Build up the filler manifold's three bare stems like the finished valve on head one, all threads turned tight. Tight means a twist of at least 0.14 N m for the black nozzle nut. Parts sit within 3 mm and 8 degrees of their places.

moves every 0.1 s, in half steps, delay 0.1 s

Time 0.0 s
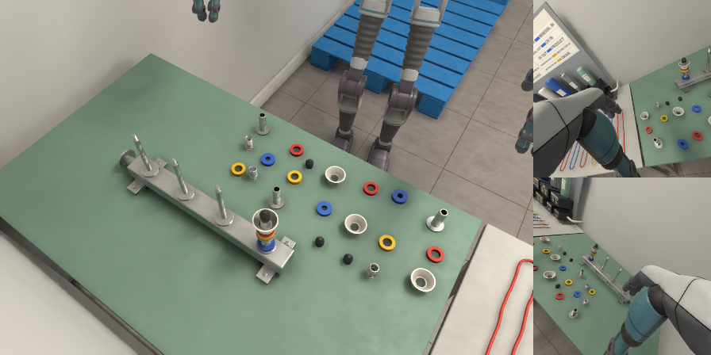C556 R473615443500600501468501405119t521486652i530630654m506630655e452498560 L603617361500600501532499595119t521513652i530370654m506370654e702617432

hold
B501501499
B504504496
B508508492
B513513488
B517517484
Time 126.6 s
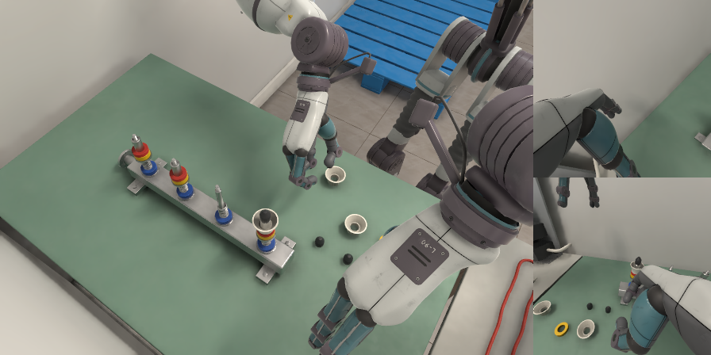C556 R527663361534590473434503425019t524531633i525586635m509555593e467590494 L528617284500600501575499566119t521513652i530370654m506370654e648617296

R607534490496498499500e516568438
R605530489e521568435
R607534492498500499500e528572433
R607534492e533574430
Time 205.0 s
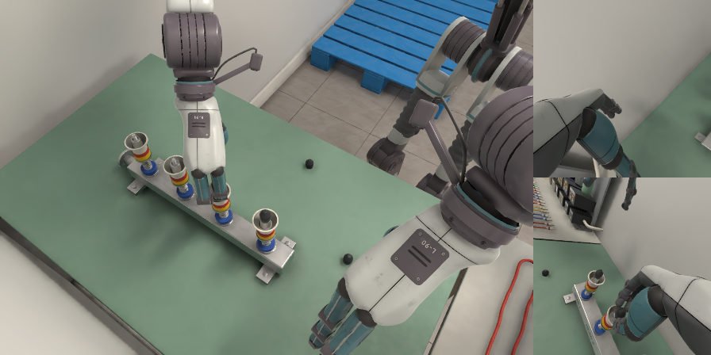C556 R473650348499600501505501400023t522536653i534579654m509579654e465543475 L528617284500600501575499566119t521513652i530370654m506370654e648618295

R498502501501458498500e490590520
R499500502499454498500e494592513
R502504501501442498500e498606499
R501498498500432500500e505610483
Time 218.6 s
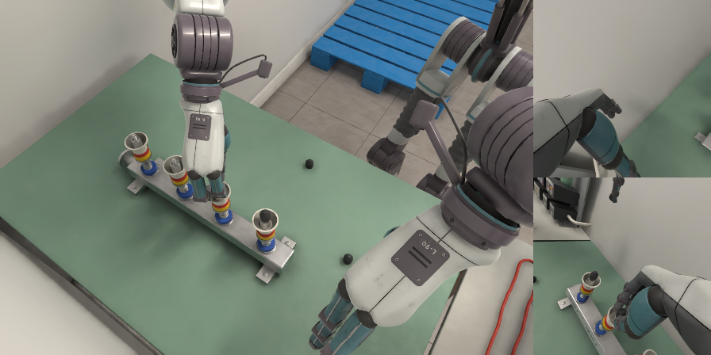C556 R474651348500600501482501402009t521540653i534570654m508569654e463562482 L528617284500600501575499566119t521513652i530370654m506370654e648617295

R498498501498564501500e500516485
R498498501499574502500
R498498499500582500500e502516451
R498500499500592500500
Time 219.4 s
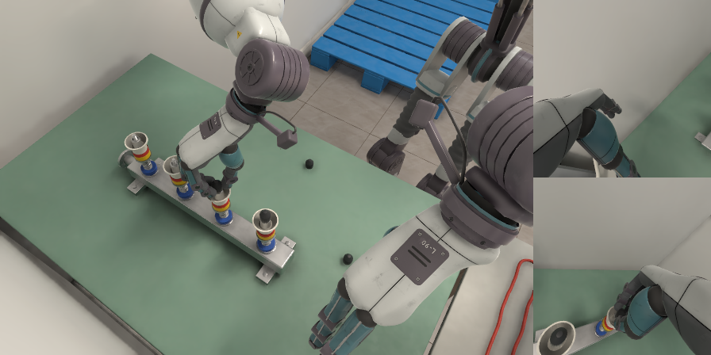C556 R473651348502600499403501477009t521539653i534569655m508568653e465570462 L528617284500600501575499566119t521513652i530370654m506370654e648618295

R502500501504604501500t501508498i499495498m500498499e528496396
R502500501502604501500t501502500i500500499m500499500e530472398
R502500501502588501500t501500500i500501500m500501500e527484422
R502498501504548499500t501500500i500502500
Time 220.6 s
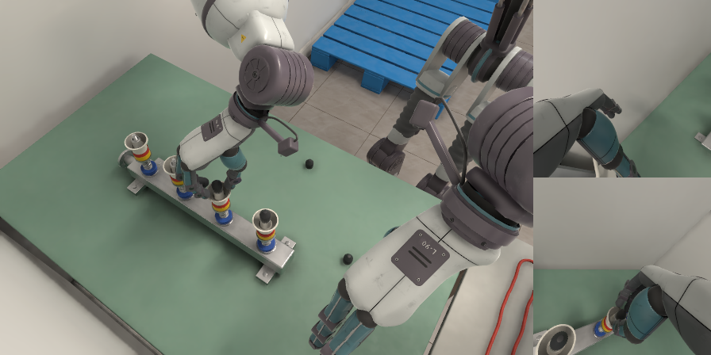C556 R473651348499600501402500481026t521533653i534579654m508579654e466561457 L528617284500600501575499566119t521513652i530370654m506370654e648618295

R500498500499400498500e490482591
R501500502499410498500
R502500501497418497500e497480553
R500502500497428497500
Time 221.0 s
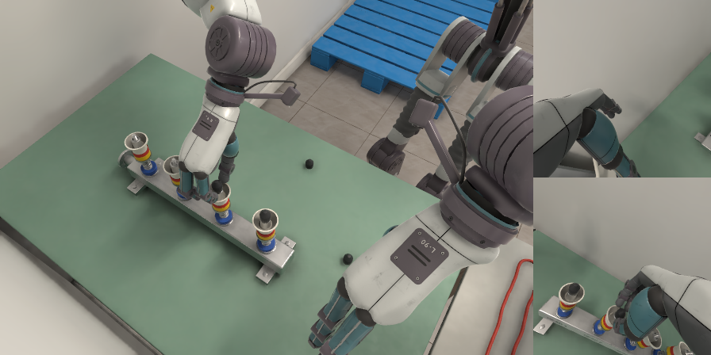C556 R473651348499600502439501420023t522536653i534579655m508580654e464557474 L528617284500600501575499566119t521513652i530370654m506370654e648617296

R499498498499442498500
R499496498499450498500
R500500500499452498500
R500500500499452498500
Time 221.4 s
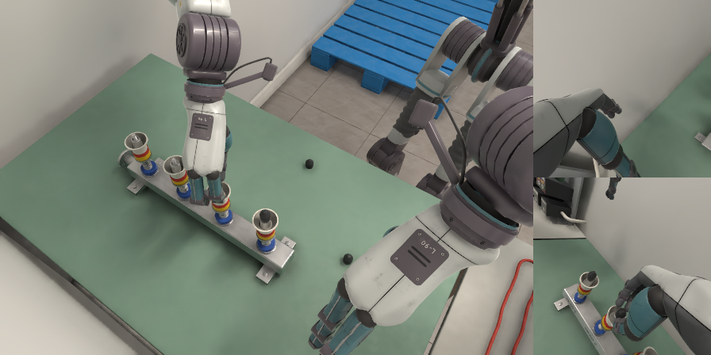C556 R474651348499600501486501401023t522536653i534579655m508580654e464553478 L528617284500600501575499566119t521513652i530370654m506370654e648618295

R499498498499454498500
R499500498501454498500e496554507
R501500498501454498500e497582512
R500502500501454498500e498588506
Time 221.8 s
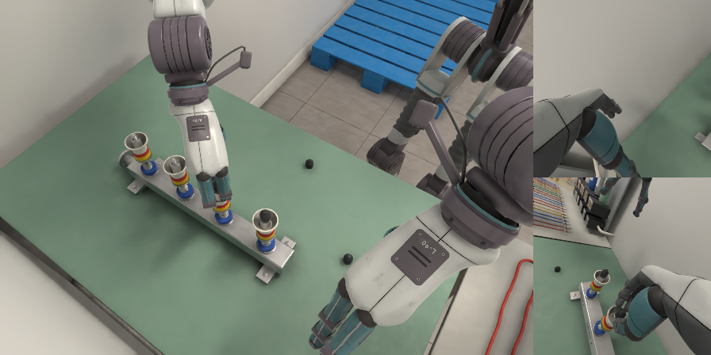C556 R474651347499600500517501401023t522536653i534579655m508580654e464557479 L528617284500600501575499566119t521513652i530370654m506370654e648618295

R501498498501444498500e505596491
R502504501501432498500e508608471
R501500498501422498500t500501500i500498500m501499500e514596452
R502506501502412501500t500504500i500495500m501496500
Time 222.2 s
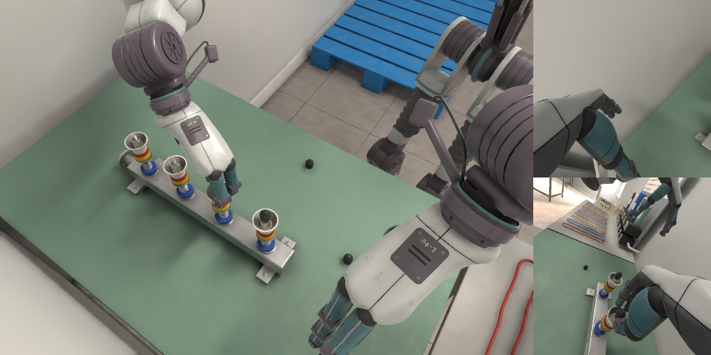C556 R474650347499600500562500421023t522536653i534579655m509580654e464577477 L528617284500600501575499566119t521513652i530370654m506370654e648617295

R503502497502412501500
R502498494502444501500t500504500i500495500m500496500
R503500497502478499500t500499500i500495500m500496500
R502500501502496501500t499499500i500495500m500496500
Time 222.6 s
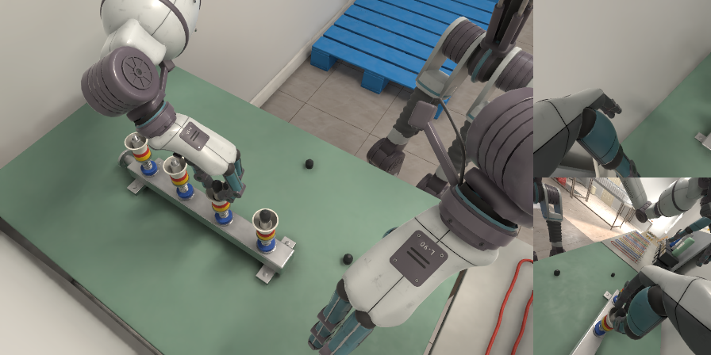C556 R474651347500600499592500460016t522538653i534573655m509575654e467587463 L528618283500600501575499566119t521513652i530370654m506370654e648617295

Ri500495500m500496501
R500500500502508501500i500494500m500496501
R498500499502542501500i500499500m500495500
R496502501501578502500m500494499e488484578
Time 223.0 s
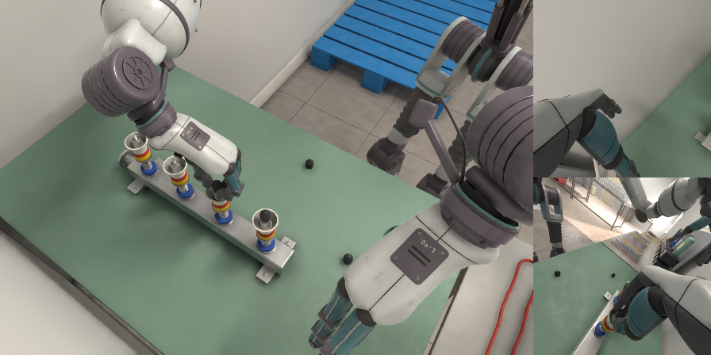C556 R474651347500600500590500456013t521536654i534568655m509570655e467586463 L528617284500600501575499566119t521513652i530370654m506370654e648618295

R497500503498588501500t500506499i499496499m499498499e485464585
R497496503496582501500t501511498i498492498m499497498e487440571
R498498501496576499500t502515496i498490497m499494496e488414549
R498498501498566499500t502514496m499492496e493414531
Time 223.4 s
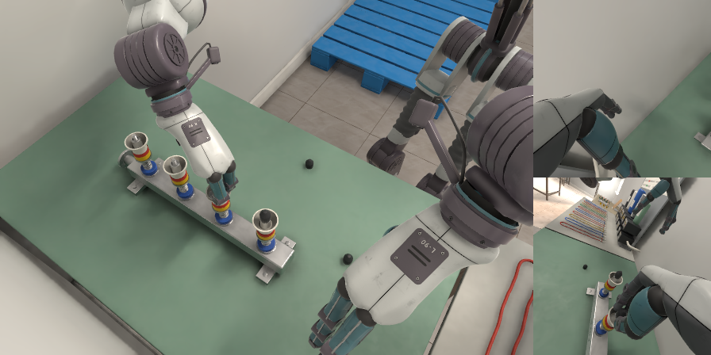C556 R474651347499600501554501416010t520539653i534569656m509570655e464579477 L528617284500600501575499566119t521513652i530370654m506370654e648617295

R499498502498556499500i498490496
R498496501498552501500e498454514
R497498503498552501500e499452504
R498498501499552502500
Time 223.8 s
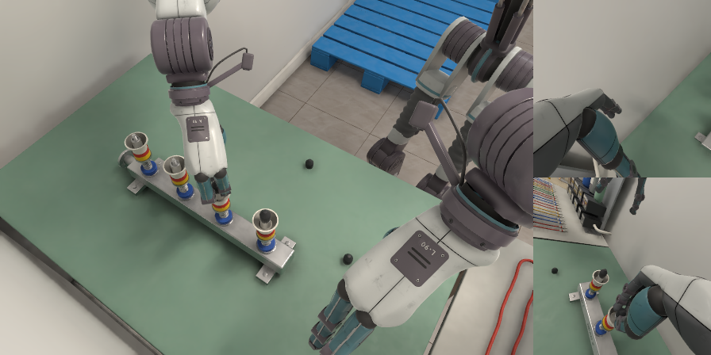C556 R474651348500600501507501400008t520540653i535568655m508568654e463565482 L528618284500600501575499566119t521513652i530370654m506370654e648617295

R498498501500552500500
R499498502500552500500e501502498
R499498502499556502500
R499498502499568502500
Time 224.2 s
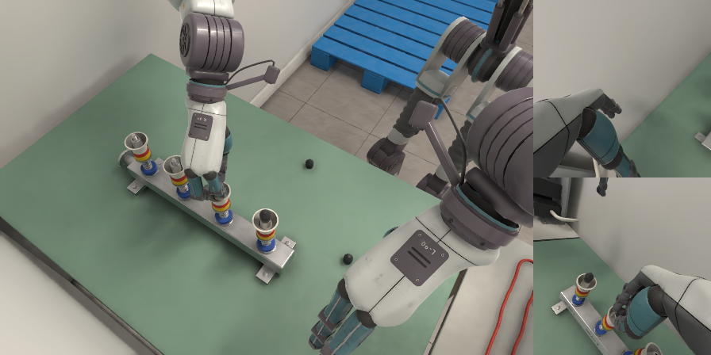C556 R474651348501600501469501405008t520540653i535568655m508568654e463562481 L528617284500600501575499566119t521513652i530370654m506370654e648617295

R498498501499578502500e500518465
R498498499500586500500
R500498500500596500500e506512423
R500498500501602502500
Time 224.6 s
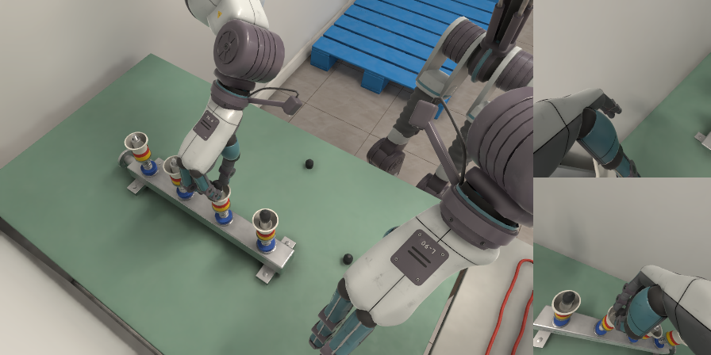C556 R473651348501600500421501439008t521540653i535568655m508568654e464566475 L528618284500600501575499566119t521513652i530370654m506370654e648618295

R500498500501604502500e516516396
R500498500502604501500t503514496i497490496m500496498
R501498502504604501500t503513496e527528402
R502498501504604499500t501507499i499496499m500498499e530500398
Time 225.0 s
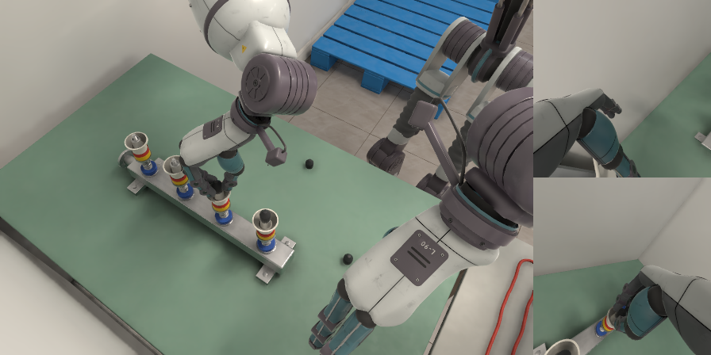C556 R473651348501600499401501512008t520539653i535567655m508567654e466571456 L528618284500600501575499566119t521513652i530370654m506370654e648618295

R502498501502604499500t500501500i500501500m499500500e530486405
R502498501502578501500t500499500m500501500
Ri500501500
R499500502502480499500t501499500i500501500m500500499e498484506
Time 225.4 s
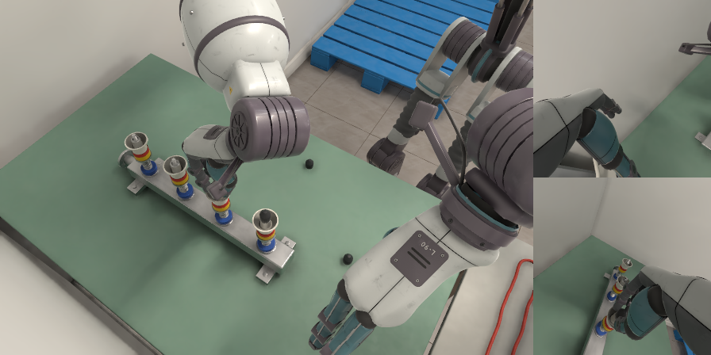C556 R473651348500600499427501568011t520537653i535569655m508569654e472572439 L528618283500600501575499566119t521513652i530370654m506370654e648618295

R500500500502432499500t501499500i500502500m500501500
R500498500502404501500t500495500i500507500m500506500e477458564
R501502502500396500500t501494500i499510500m501511500
R500498500498394499500t501497500e472466594
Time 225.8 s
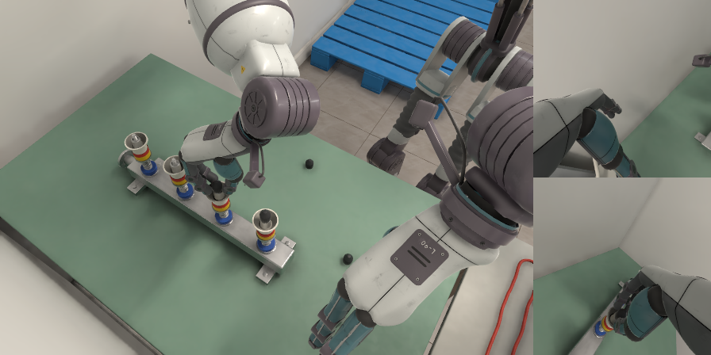C556 R473651348500600501403500523018t520534653i535573655m508573654e470567445 L528618284500600501575499566119t521513652i530370654m506370654e648617296

R498500499498394499500t501500500m501505501
R500500500498394499500t500503500e481480601
R500500500498396499500t500503500
R501500502499402498500t500504500m500499500e492484585
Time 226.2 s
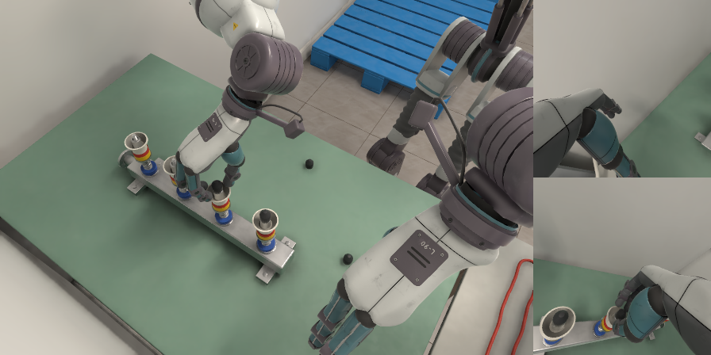C556 R473651348499600502414500448026t521534653i534579655m509580655e465561464 L528617284500600501575499566119t521513652i530370654m506370654e648618295

R501500502499412498500
R500498500499420498500e499480548
R500500500499432498500
R498498499497444497500e502478515
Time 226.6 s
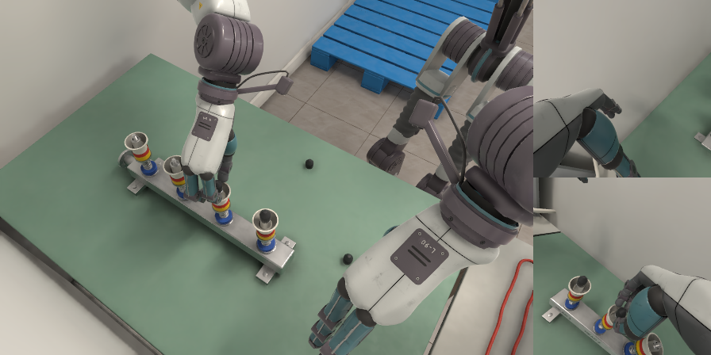C556 R474651348499600502462501408022t522537653i534579655m509579655e464557477 L528617284500600501575499566119t521513652i530370654m506370654e648618295

R500500500499450498500
R499500498499450498500
R501502498499452498500
R499500498499454498500e497532503
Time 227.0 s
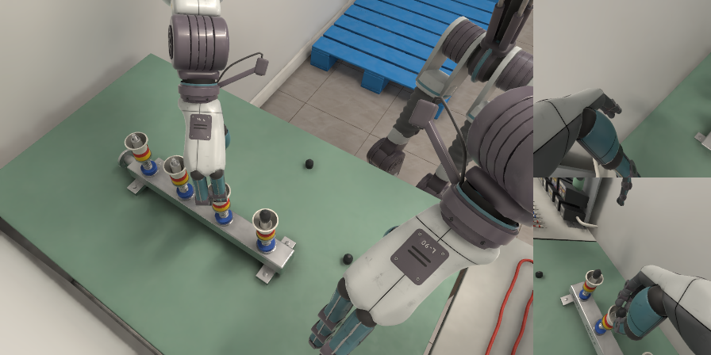C556 R474651348499600501499501400022t522537653i534579655m509579655e464553478 L528618284500600501575499566119t521513652i530370654m506370654e648617295

R500498500501454498500e496558507
R500502500501452498500e498578506
R501500498500448500500e501590498
R500500500500436500500e505604483
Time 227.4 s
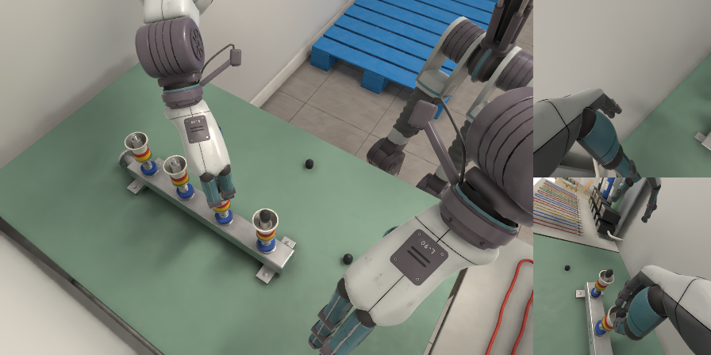C556 R474651348499600500529501404022t522537653i534579655m509579655e463563479 L528618284500600501575499566119t521513652i530370654m506370654e648618295

R502506501501428498500i500498500m500499500e511610464
R501502498501418498500t500504500i499494500m500495500e516582438
R501502498502408501500t500505500i500493500m500494500
R503500497502424501500t500505500i500493500m500494500
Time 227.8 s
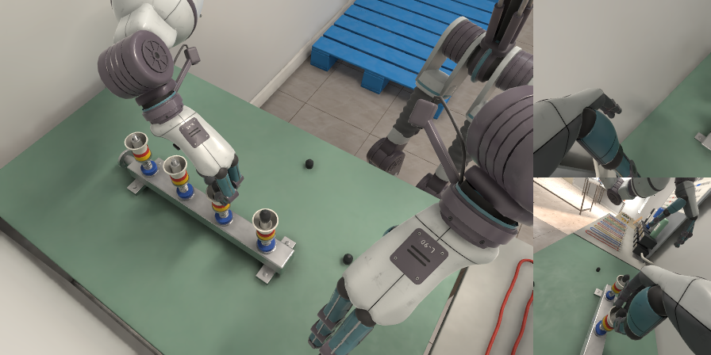C556 R474651348500600499579499439017t522539653i534576655m509576655e465584473 L528617284500600501575499566119t521513652i530370654m506370654e648617295

R503502497502462501500t500500499i500493499m500494499
Rt499501499i500493499m500494499
Ri500497499m500494499
Rm499500500
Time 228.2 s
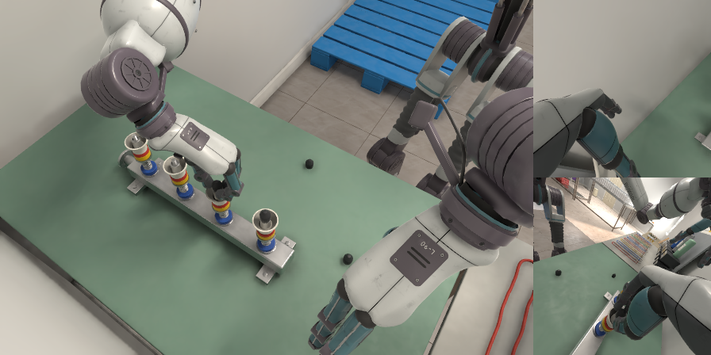C556 R474651347500600499592499461012t522537654i534569655m509569654e467587463 L528617284500600501575499566119t521513652i530370654m506370654e648617296

R498500499502522501500t500508498i499497499m500499499
R498500499502562501500t501513497i498495498m500497498e488488561
R498498501499586502500e484470583
R499498502498586501500t501512497i498494498m499496498e486456577
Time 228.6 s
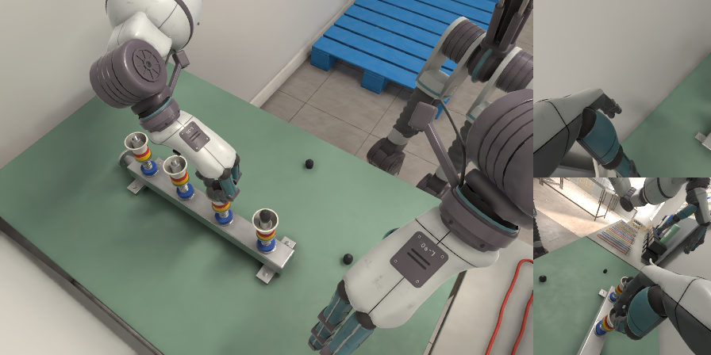C556 R474651347500600501576501436009t522539653i534569655m509569654e466585468 L528618283500600501575499566119t521513652i530370654m506370654e648617295

R500498500498578499500t501513497i498492498m499494498e488428557
R498498499498568499500t502514496i498491497m499493497e491410537
R498498499498558501500
R498498501498552501500e499446518
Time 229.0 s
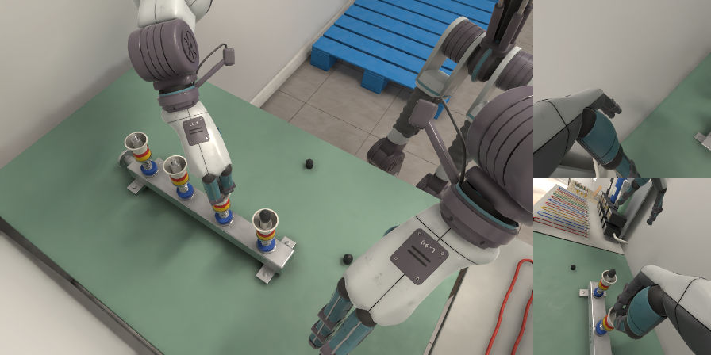C556 R474651347500600501531501405009t521540653i534569655m508569654e464571479 L528617284500600501575499566119t521513652i530370654m506370654e648618295

R498498501498552501500e500450508
R498498501500552500500e500454500
R498498501500552500500
R498498501500554500500
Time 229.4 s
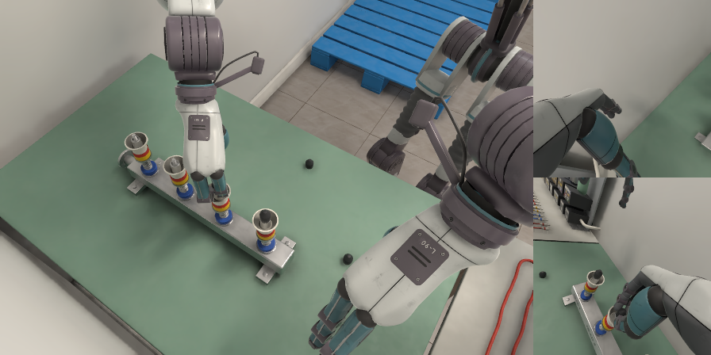C556 R474651348500600501493501400008t521540653i534569655m508569654e463561481 L528618284500600501575499566119t521513652i530370654m506370654e648617295

R498498501499554502500
R498498501499562502500e500514487
R498498501499572502500
R498498501499580502500e502516457
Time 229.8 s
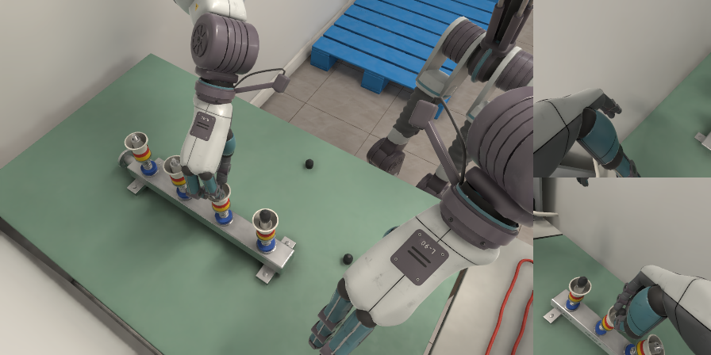C556 R474651348500600501451501413009t522540653i534569655m508569654e463562480 L528617284500600501575499566119t521513652i530370654m506370654e648618295

R498498499500592500500
R500498500500600500500e508514415
R499498502502604501500
R499498502502604501500e520518397
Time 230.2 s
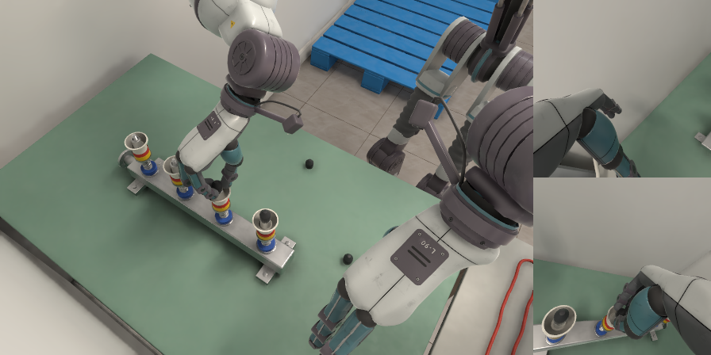C556 R473651348501600499407501464008t522540653i534569655m508568654e464567468 L528618284500600501575499566119t521513652i530370654m506370654e648617295

R499498502504604501500
R502500501504604501500t501510498i499494498m500497499e527518400
R502500501502604501500t500503499i500499499m500499499e529490400
R502498501502594501500t501500500i500501500m500501500e528488419
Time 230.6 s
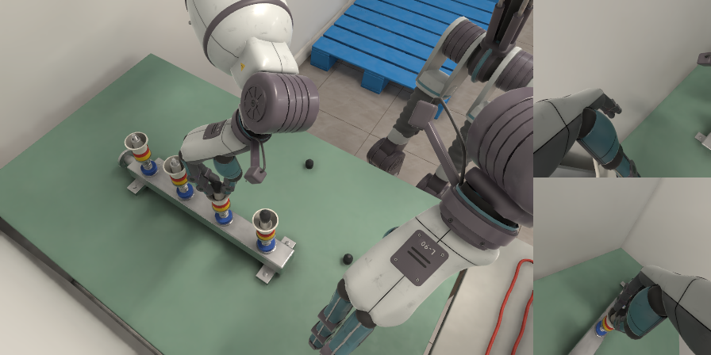C556 R473651348501600499408501540009t522539653i534569655m508568654e469572448 L528618284500600501575499566119t521513652i530370654m506370654e648617295

R502498501504556499500t500500499i500502500
R502500501504508499500t501500500m500501500
R500500500502454499500i500502500
R500500500500416500500t500497500i500504500m500503499e477462556
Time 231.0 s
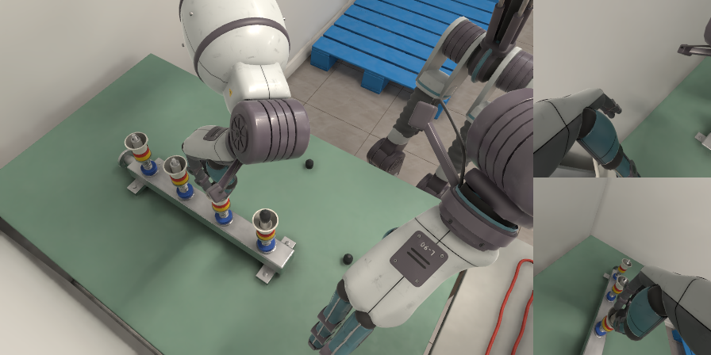C556 R473651348500600500422500563013t522537653i534571655m508570654e472571438 L528618284500600501575499566119t521513652i530370654m506370654e648617296

R499500502500398500500t500495500i500508500m500509500
R500500500500394500500t499495499i500508500m500511500e474462588
R500500500499394498500t500499500m500506501
R500500500499396498500t500502500e478476602
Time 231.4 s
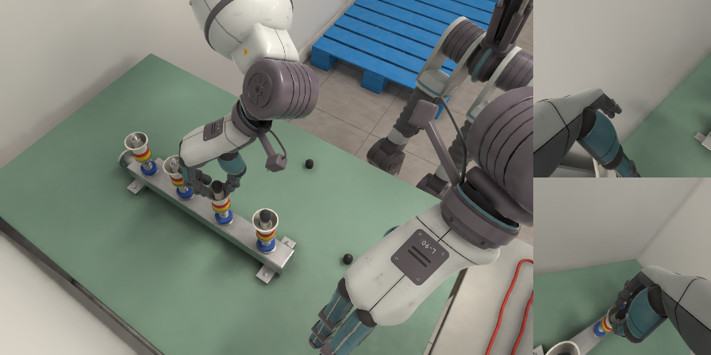C556 R473651348500600501400500494026t522533653i534579655m508579654e468563451 L528617284500600501575499566119t521513652i530370654m506370654e648617296

R501502502498396499500t500503500m501499500
R502498501498396499500t500503500e489484595
R500496500499406498500
R500498500497416497500e498480558
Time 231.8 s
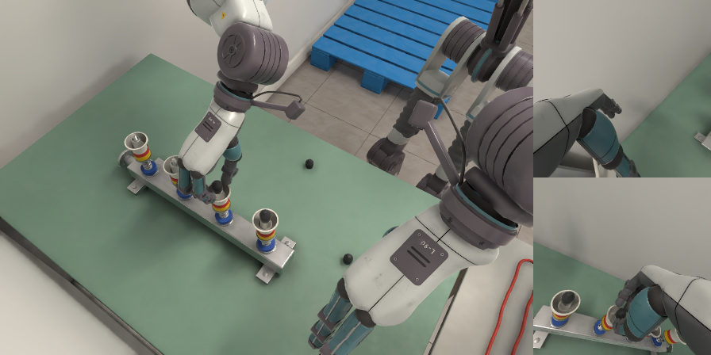C556 R473652348499600502425501434024t522535653i534580655m509579654e464559470 L528618284500600501575499566119t521513652i530370654m506370654e648618295

R502504501499426498500
R500500500499440498500
R500498500499448498500
R500500500499450498500e502478501
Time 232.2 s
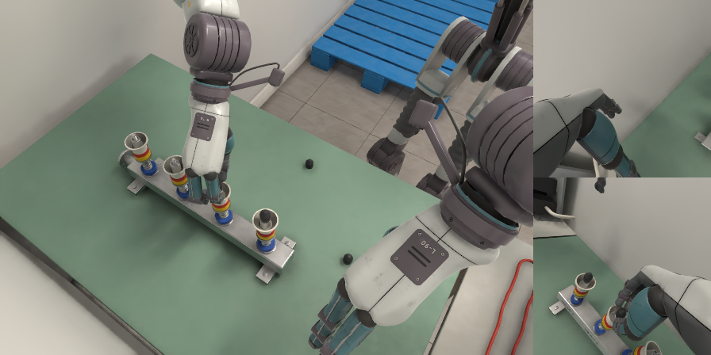C556 R474651348499600502475501403023t522536653i534580655m509579654e464555478 L528617284500600501575499566119t521513652i530370654m506370654e648617296

R500498500499452498500
R499498498499454498500e498514501
R499500498499454498500
R501502498501452498500e495570509
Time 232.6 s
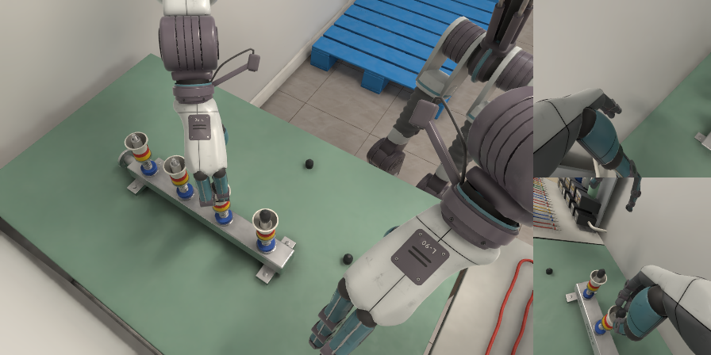C556 R474651348499600501510501401023t522536653i534580655m509579654e464553478 L528618284500600501575499566119t521513652i530370654m506370654e648617295

R501496498501452498500e498586508
R500502500501444498500e502600492
R500502500501432498500e509608478
R501502498501424498500t500501500i500498500m500499500e513602456
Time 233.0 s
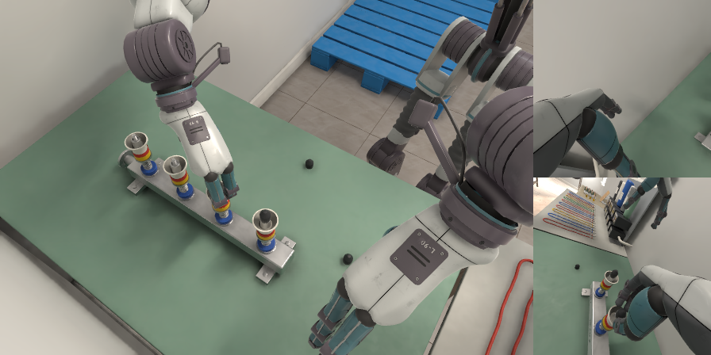C556 R474651348499600500549501413023t522536653i534580655m509579654e463570479 L528617284500600501575499566119t521513652i530370654m506370654e648618295

R502504499500414500500t500505500i500494500m500495500
R503504497502410501500
R502496494502438501500t499505500i500494500m500495500
Rt499499500i500494500m500495500
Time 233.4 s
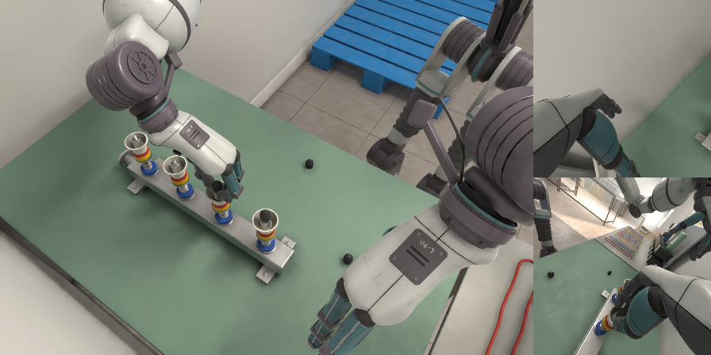C556 R474651347500600499590499456016t522538654i534574655m509575654e466585466 L527617284500600501575499566119t521513652i530370654m506370654e648618295

Ri500494500m500495500
Ri499494500m500495500
R500502500502504501500i499494499m500495500
R498502499502538501500t500506499i499498499m500499499
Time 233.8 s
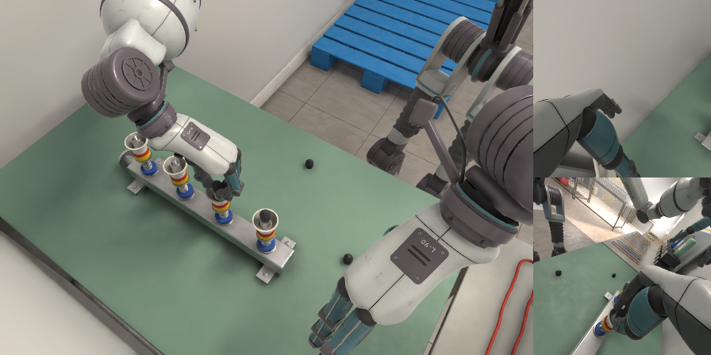C556 R474651347500600500592500460012t521537654i534569655m509570655e467586462 L528617284500600501575499566119t521513652i530370654m506370654e648618295

R498502501499576502500t501513497i499496498m499497498e488486578
R497500503498586501500t502520494i498494497m499496497e485466585
R497498503498580499500t503520494i498491497m499494497
R499500502498576499500i498489496m499492496e493464558
